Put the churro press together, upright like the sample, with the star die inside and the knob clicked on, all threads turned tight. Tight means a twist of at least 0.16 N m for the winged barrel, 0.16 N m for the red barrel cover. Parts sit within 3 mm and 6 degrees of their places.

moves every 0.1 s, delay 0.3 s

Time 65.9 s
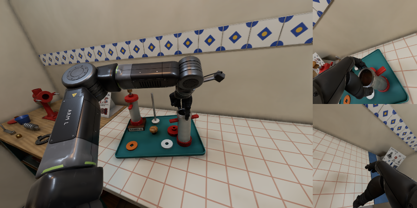C526 R621538268500600500572500569096t515488623i521606624m504606625r487607622l472604602e615536189 L523566360500600500499500400056t515490624i524418625m506418625r491459557l479459552e443519337 E547521

L498507498500553500500
L498507498499552501500
L498507499499551501500
L499507499500552500500e511519510
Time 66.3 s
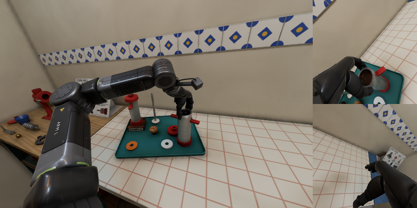C526 R621538268500600500572500569096t515488623i521606624m504606625r487607622l472604602e615536188 L523567359500600500429500430056t515490624i524418625m506418625r490458556l478458551e428532337 E547521

L498507499500553500500
L498507499499555501500
L498507499499557501500
L498507499500557501500e545498511
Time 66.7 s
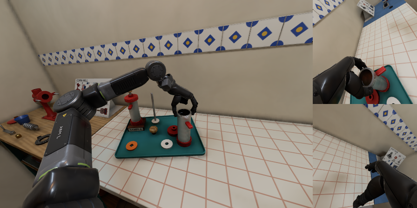C526 R621538268500600500572500569096t515488623i521606624m504606625r487607622l472604602e615536188 L523567359500600500400500495056t515490624i524418625m506418625r490458556l478458551e427539339 E547521

L498507499500557501500e549495508
L498507499500556501500e553492505
L498507500499546501500
L498507500499525502500
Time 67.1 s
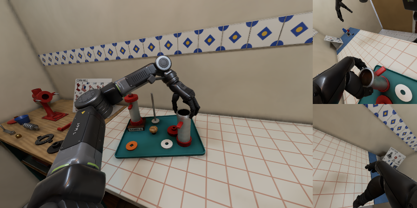C526 R621538268500600500572500569096t515488623i521606624m504606625r487607622l472604602e615536188 L523567359501600501426500567056t515490624i524418625m506418625r490458556l478458551e442539344 E547521

hold
hold
hold
L498503500t504465493i498518498m499517497
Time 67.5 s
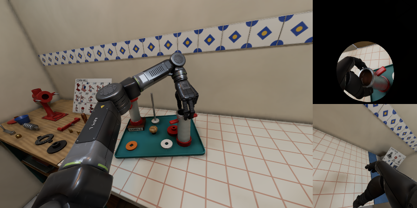C526 R621538268500600500572500569096t515488623i521606624m504606625r487607622l472604602e615536188 L523567359501600500477500597056t515490624i524418625m506418625r490458556l478458551e458537345 E547521

L498500500t501486499i499507500m500507499
Lt500501500i500499500m501500500
L498500499t500501500m501499500
Lt500501500i500498500m500499500
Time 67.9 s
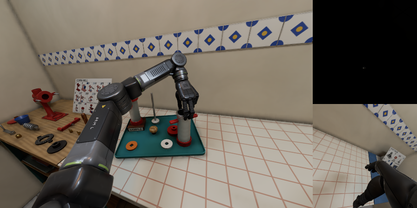C526 R621538268500600500572500569096t515488623i521606624m504606625r487607622l472604602e615536188 L523567359500600500478500598057t515490624i524418625m506418625r490458556l478458551e459537345 E547521

L499500499501499500500t500501500i500498500m500498500
L499499500500493500500t501505500i500495500m500495500r500500501l500500501
L499498500500483500500t501509500i500491500m500489500r500500503l500501504
L499498500500466499500t501507500m500490500r500501503l500501503e466502498
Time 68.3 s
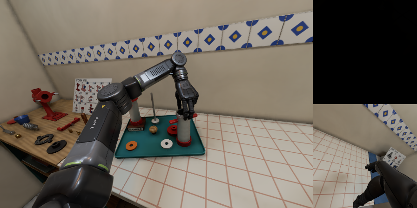C526 R621538268500600500572500569096t515488623i521606624m504606625r487607622l472604602e615536188 L522566359499600500478500598061t514493624i524416625m506416625r490458556l478458551e459537344 E547521

L499498499501452500500t500503500i500497500m500495500r500502507l501502505
L498498499500444500500m500501500l500501503
L499499499500443499500t500499500r500500504l500500503e451505490
L500499499500444499500t500499500r500500502l500500502
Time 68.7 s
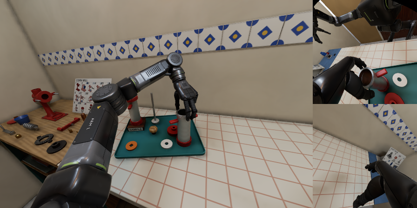C526 R621538268500600500572500569096t515488623i521606624m504606625r487607622l472604602e615536188 L522566359499600500455500589078t515500624i524408625m506406625r490458559l478459554e452537344 E547521

L500499498500444499500r500500502
L500499498501446499500l501500501e474497489
L501498499501448499500l501500501
L501498499500448499500r500500501
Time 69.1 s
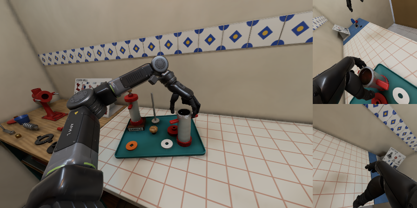C526 R621538268500600500572500569096t515488623i521606624m504606625r487607622l472604602e615536188 L522566359499600500405499530077t515500624i524408625m506407625r490459564l478460557e433539341 E547521

L500499498500447499500
L500499498500446500500l500501501
L501498499500445500500e527472501
L501498499500444501500
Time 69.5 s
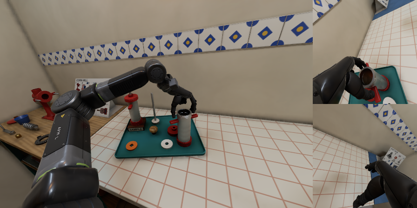C526 R621538268500600500572500569096t515488623i521606624m504606625r487607622l472604602e615536188 L522566359500600499410500457077t515499624i524408625m506407625r490460566l479460559e426537337 E547521

L500498499500443501500
L500499499500443501500e550471499
L499500499500442501500
L499499498500442501500e553476493
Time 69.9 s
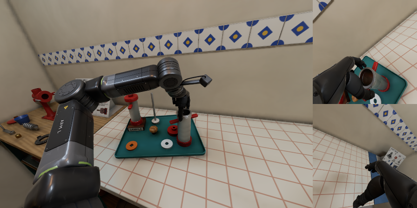C526 R621538268500600500572500569096t515488623i521606624m504606625r487607622l472604602e615536188 L522566359501600499467499406077t515499624i524408625m506407625r490460566l478461560e435527338 E547521

L499500498500443501500e551478489
L500498499500455501500
L500498499500476501500
hold
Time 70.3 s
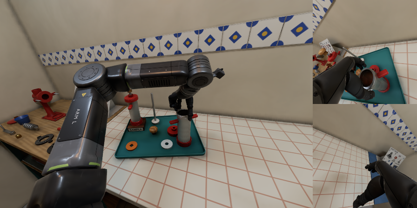C526 R621538268500600500572500569096t515488623i521606624m504606625r487607622l472604602e615536188 L522567360501600500546499411077t515499624i524408625m506407625r490460566l478461560e454518337 E547521

hold
hold
hold
hold
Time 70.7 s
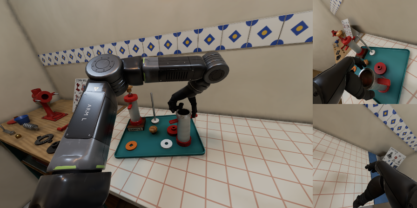C526 R620538268500600500572500569096t515488623i521606624m504606625r487607622l472604602e615536188 L522566359500600501578500437077t515499624i524408625m506407625r490460566l478461560e464514334 E547521

L499499499t500494500i500505500m500505500
hold
Lt500494500i500505500m500505500
Lt500495500i500505500m500505500
